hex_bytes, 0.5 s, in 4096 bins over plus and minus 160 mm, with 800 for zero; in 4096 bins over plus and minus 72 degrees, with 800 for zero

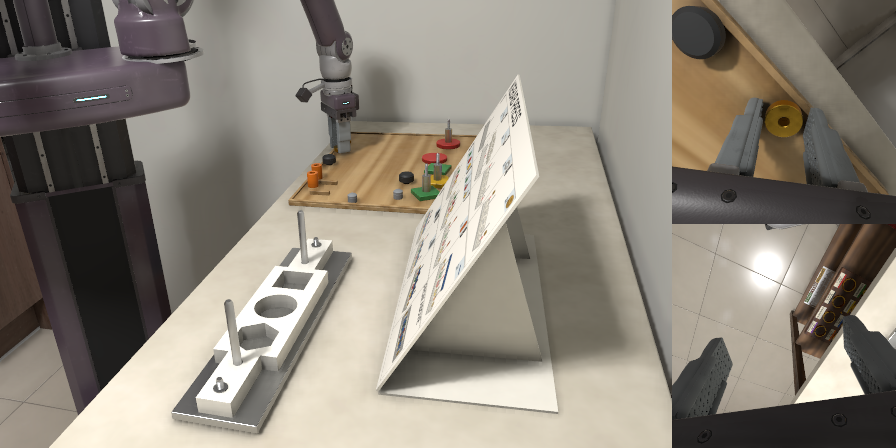R -482 154 668, 0 100 0, 94 0 33, 94. L -15 438 1369, 0 100 0, -38 0 92, 36. Base. Camera 465, -2 42 91, 100 6 0

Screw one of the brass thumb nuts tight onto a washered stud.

800800800800800800000805801805800800800FEB800800800
